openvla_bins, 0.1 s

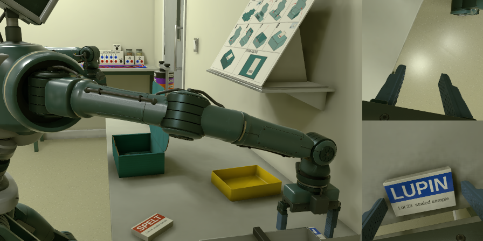R 285 263 775, -3 97 25, 98 -2 19, 110. L -360 -59 1371, -2 97 25, -90 9 -43, 50. Base. Camera 464, 2 -97 -26

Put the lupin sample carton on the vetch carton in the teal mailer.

128 128 128 128 128 128 254 128 128 128 128 128 128 115 128 128 128
